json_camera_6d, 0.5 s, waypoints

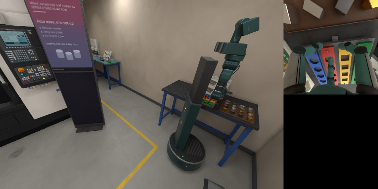R 1041 50 1380, -4 86 51, -99 4 -14, 48, tips 0 -33 152, 28 16 152, -27 16 152. Base. Camera 775, 4 -86 -50
{"arm": {"position": [1.041, 0.050, 1.380], "rotation": [0.143, 0.506, -0.851, -0.989, 0.035, -0.145], "gripper": 0.048, "thumb": [0.000, -0.033, 0.152], "index": [0.028, 0.016, 0.152], "middle": [-0.027, 0.016, 0.152]}, "base": [0.000, 0.000, 0.000]}

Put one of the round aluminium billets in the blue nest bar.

{"arm": {"position": [1.127, 0.129, 1.267], "rotation": [-0.449, 0.431, -0.783, -0.893, -0.254, 0.372], "gripper": 0.052, "thumb": [0.000, -0.035, 0.152], "index": [0.030, 0.017, 0.152], "middle": [-0.030, 0.017, 0.152]}, "base": [0.000, 0.000, 0.000]}
